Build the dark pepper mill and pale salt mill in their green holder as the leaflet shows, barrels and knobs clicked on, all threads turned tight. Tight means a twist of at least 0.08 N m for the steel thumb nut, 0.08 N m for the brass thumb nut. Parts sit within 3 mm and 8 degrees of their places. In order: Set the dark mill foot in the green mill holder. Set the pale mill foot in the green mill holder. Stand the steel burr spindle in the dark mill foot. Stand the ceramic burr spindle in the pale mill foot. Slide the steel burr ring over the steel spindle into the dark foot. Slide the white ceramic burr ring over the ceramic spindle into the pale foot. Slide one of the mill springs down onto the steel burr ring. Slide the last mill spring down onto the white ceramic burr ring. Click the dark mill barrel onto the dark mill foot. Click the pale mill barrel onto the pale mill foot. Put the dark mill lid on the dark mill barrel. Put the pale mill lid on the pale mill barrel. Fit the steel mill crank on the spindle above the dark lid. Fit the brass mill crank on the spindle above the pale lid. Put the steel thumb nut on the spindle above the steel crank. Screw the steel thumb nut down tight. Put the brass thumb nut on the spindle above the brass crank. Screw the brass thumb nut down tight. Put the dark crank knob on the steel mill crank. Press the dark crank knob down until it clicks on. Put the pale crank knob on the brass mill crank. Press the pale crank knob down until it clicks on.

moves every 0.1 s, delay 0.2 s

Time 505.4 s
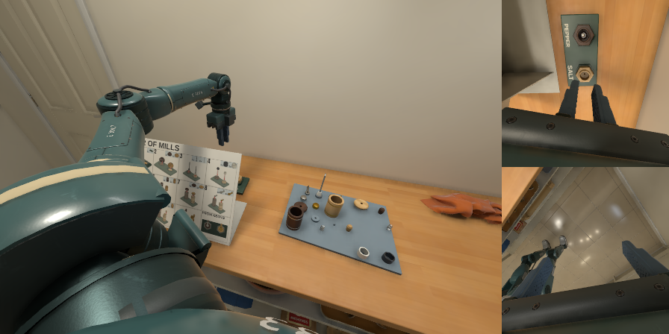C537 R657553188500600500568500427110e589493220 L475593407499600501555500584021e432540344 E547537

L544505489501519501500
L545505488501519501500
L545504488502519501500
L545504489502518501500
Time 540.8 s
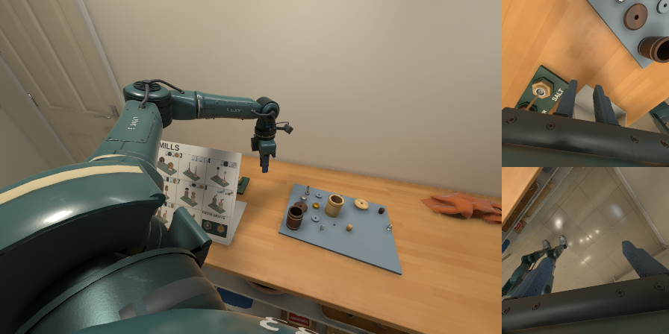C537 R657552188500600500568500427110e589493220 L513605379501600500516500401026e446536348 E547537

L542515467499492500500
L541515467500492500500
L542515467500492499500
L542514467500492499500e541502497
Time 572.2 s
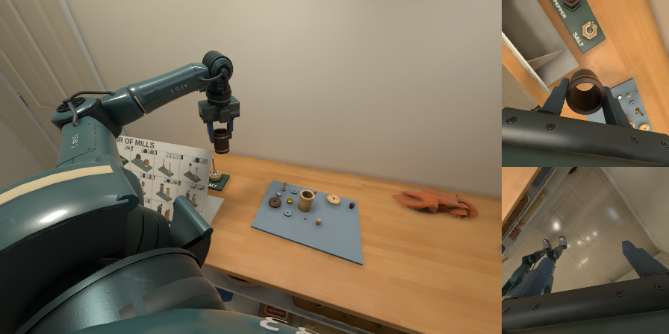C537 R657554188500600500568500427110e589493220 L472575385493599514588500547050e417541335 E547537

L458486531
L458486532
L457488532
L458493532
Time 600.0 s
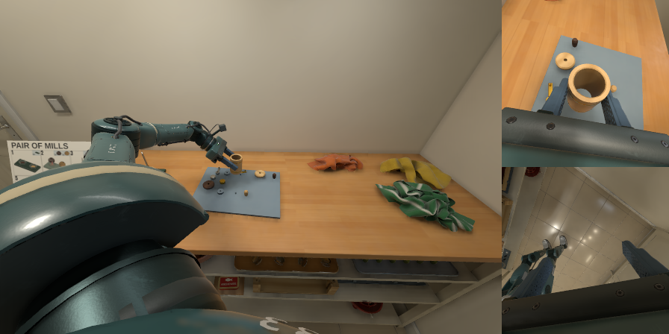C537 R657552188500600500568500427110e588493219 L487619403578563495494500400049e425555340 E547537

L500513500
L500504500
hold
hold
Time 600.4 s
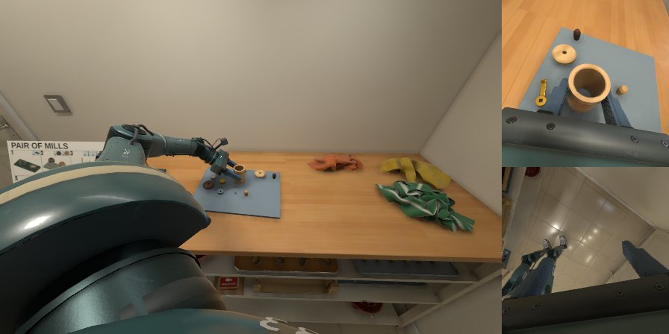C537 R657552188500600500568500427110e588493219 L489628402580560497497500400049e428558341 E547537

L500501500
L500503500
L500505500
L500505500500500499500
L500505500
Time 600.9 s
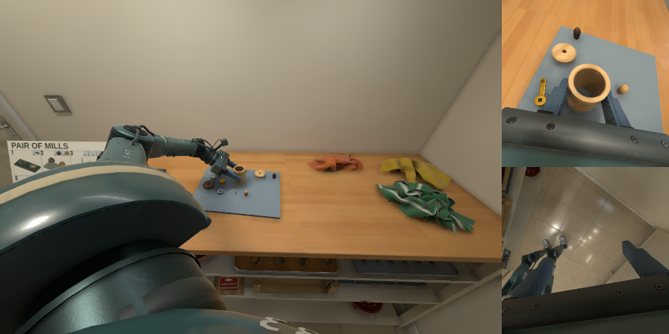C537 R657552188500600500568500427110e588493219 L489629402579561497496500400049e428558341 E547537

L500505500
L500505500
L500500500
hold
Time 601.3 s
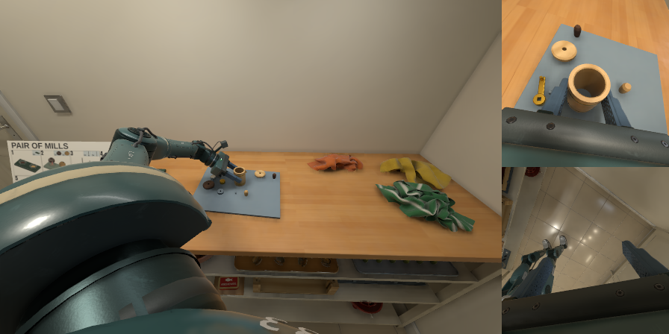C537 R657552188500600500568500427110e588493220 L489631403580560498497501400049e429560341 E547537

hold
hold
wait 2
L500500500500500500519
hold
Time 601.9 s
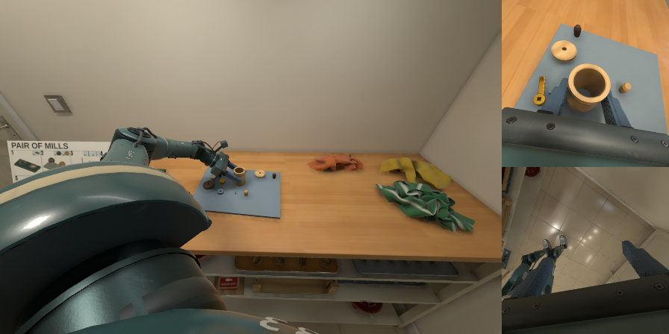C537 R657552188500600500568500427110e588493219 L489631402580560497496501400049e429560341 E547537

hold
hold
hold
hold
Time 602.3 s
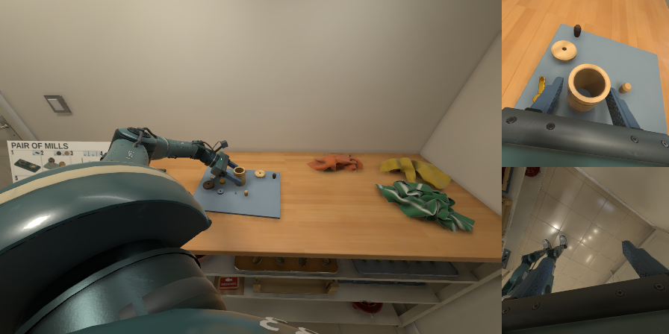C537 R657552188500600500568500427110e588493219 L489631402580560497496501400068e429560341 E547537

L500499500
L500492500
L500483500
L501469500500500501500
L504458499
L513454495500499504500
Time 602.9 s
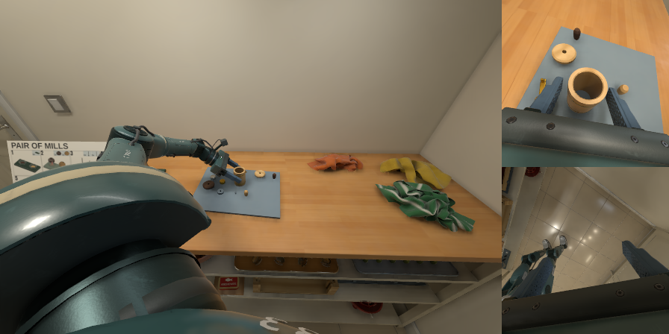C537 R657552188500600500568500427110e588493219 L489628402580560497496500400068e427558340 E547537

L523458490500498508500
L535471484500496513500
L543486481499495516500
L547498479499495517500
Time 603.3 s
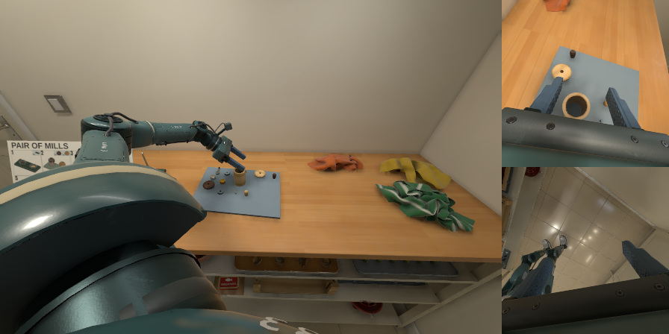C537 R657552188500600500568500427110e589493219 L496608399574567499498500400068e420549337 E547537

L548504479499495518500
L547507478499494518500
L547508478499494518500e543495520
L547508478499495518500e551494519
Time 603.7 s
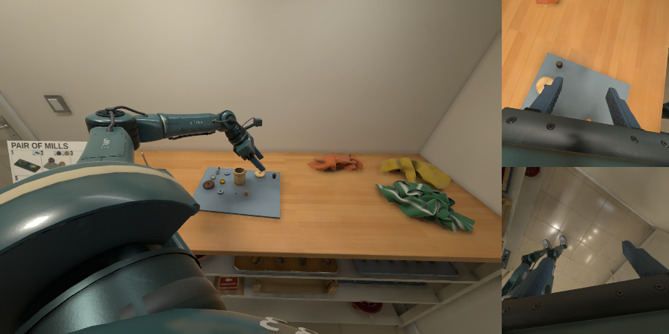C537 R657552188500600500568500427110e588493219 L513607391557582502504500400068e426549341 E547537

L547507478498495518500e558493517
L546507477497494518500
L546506478497494518500
L544506478497495517500
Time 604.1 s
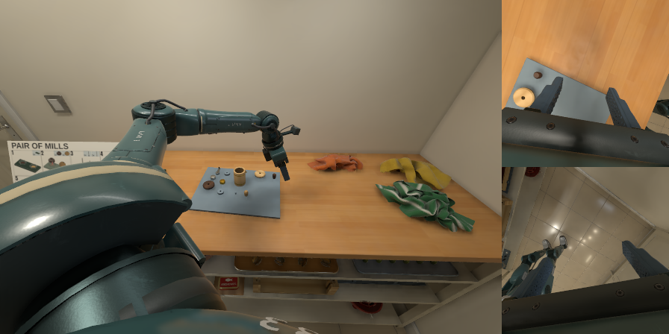C537 R657552188500600500568500427110e588493219 L535611380530595504513500401068e454546350 E547537

L541505479497495515500
L533504483498496512500
L522503488499498508500
L511502494499499504500
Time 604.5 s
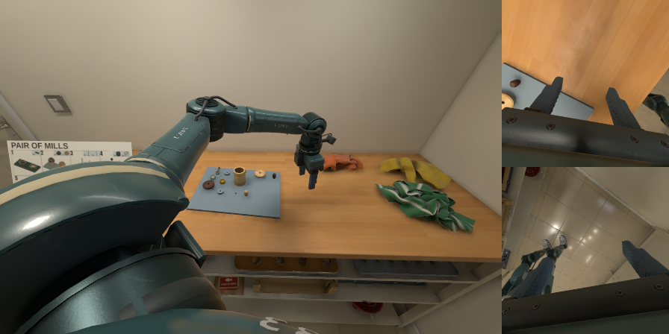C537 R657552188500600500568500427110e588493219 L552612372509600501520499402068e476545349 E547537

hold
hold
hold
hold
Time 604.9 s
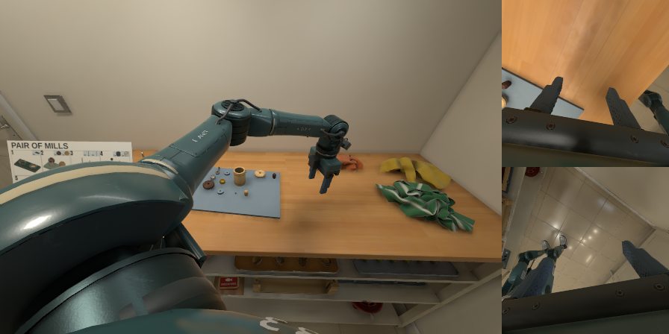C537 R657552188500600500568500427110e588493219 L558613369501600500523500403068e486546346 E547537

B500503503
B499509508
B499515514
B498521520
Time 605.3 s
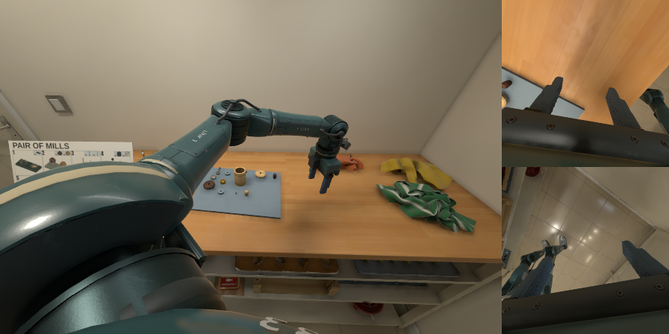C537 R656552188500600500568500427110e588493220 L557613369501600500522500403068e486546347 E547537

B498527526
B497531530
B497534532
B497535533
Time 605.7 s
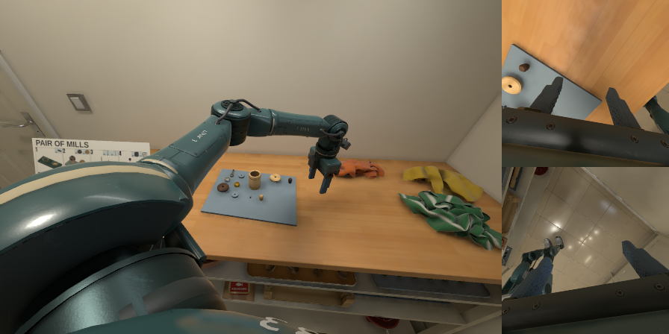C537 R656552188500600500568500427110e589493217 L558613369501600500522500403068e489546346 E547537

B497535533
B496534532
B497531530
B497527526
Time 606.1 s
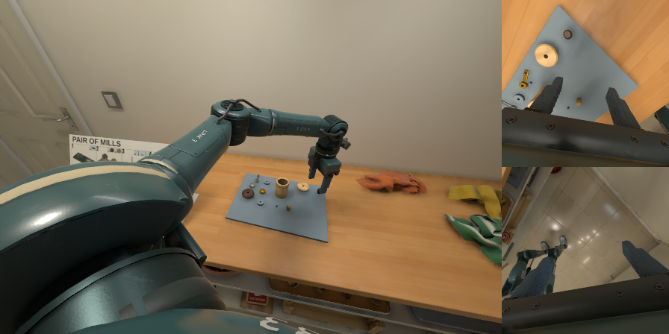C537 R657552188500600500568500427110e590493217 L558613369501600500522499403068e489546345 E547537

B498522522
B499517516
B500511510
hold
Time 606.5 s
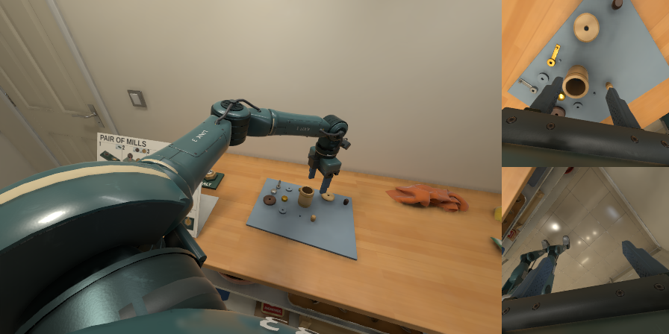C537 R657552188500600500568500427110e589493219 L558613369501600500522499403068e486546346 E547537

hold
hold
hold
hold
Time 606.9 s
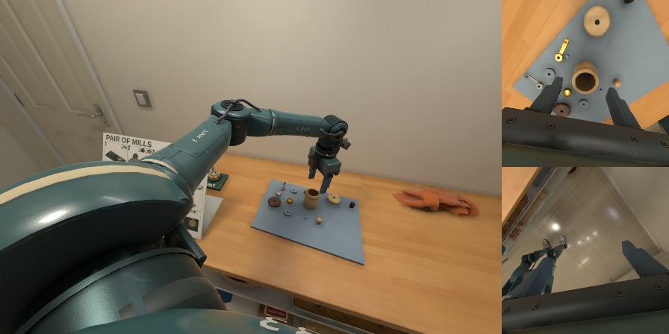C537 R656552188500600500568500427110e588493220 L558613369501600500522500403068e486546347 E547537

hold
hold
L500501500
L498507500
L496514499
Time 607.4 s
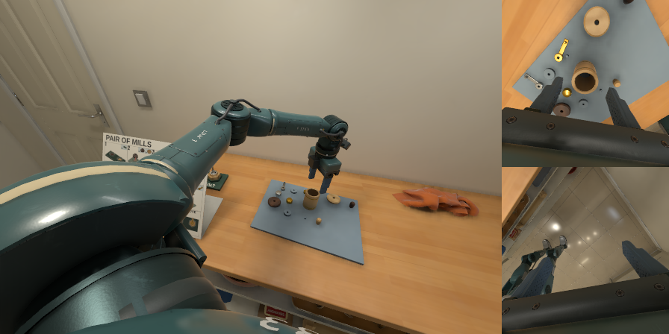C537 R657552188500600500568500427110e588493219 L558613369501600500522500403068e486546347 E547537

L496517498
L496517499
L497518499
L499519500
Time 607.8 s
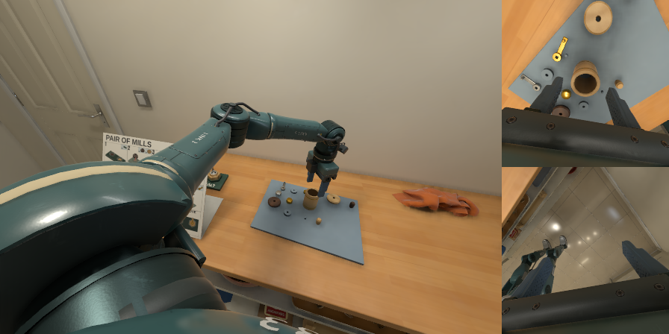C537 R657552188500600500568500427110e588493219 L557618368501600500522500403068e486548347 E547537

L500519500
L500518500
L500512500
L501506499
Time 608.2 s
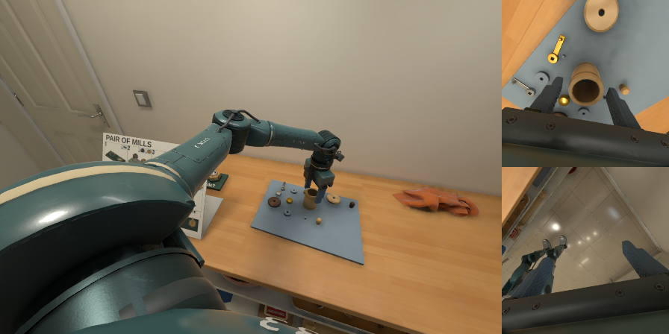C537 R657552188500600500568500427110e588493219 L556626368501600500522499403068e486552346 E547537

hold
hold
L500500500500500500473
hold
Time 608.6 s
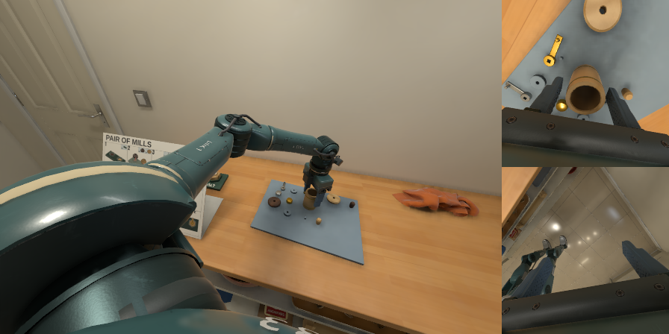C537 R657552188500600500568500427110e588493219 L556629368501600500522500403068e487554346 E547537

hold
hold
hold
hold
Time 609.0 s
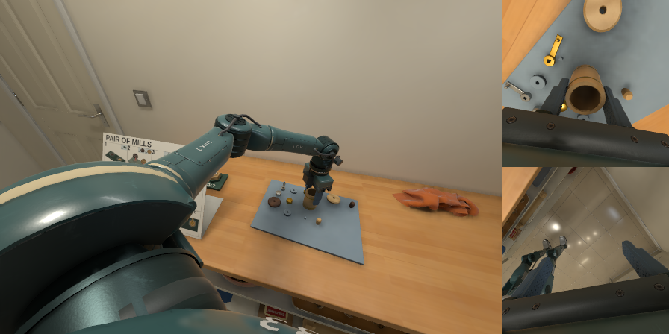C537 R657552188500600500568500427110e588493219 L556629368501600500522500403050e487554346 E547537

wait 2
L499492501
L497483502
L487475506
L474472510
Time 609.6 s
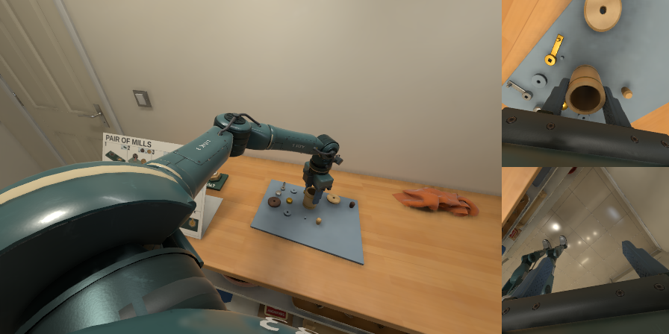C537 R657552188500600500568500427110e588493219 L556627369501600500522500403050e486553346 E547537

L462475515
L454481517
L451485519
L451485520
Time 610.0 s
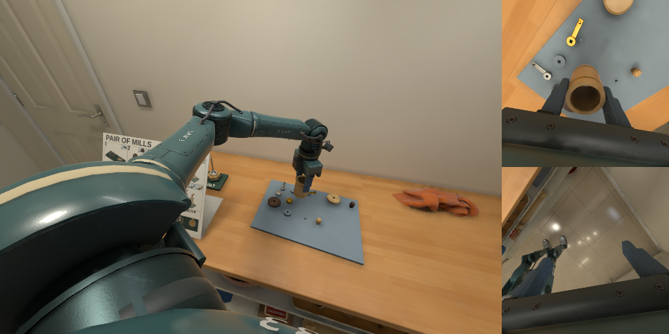C537 R657552188500600500568500427110e588493219 L543617373501600500522500403050e475547349 E547537

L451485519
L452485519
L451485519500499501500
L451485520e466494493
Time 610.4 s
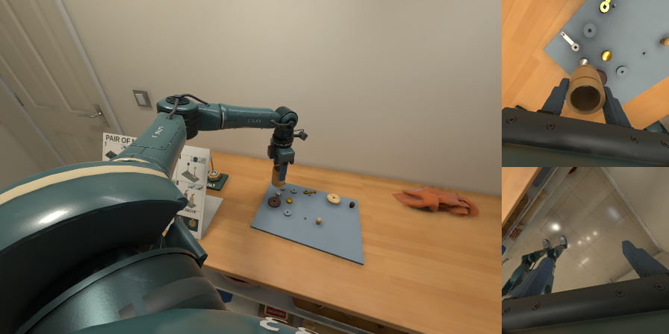C537 R657552188500600500568500427110e588493219 L523610382502600500522500403050e457545350 E547537

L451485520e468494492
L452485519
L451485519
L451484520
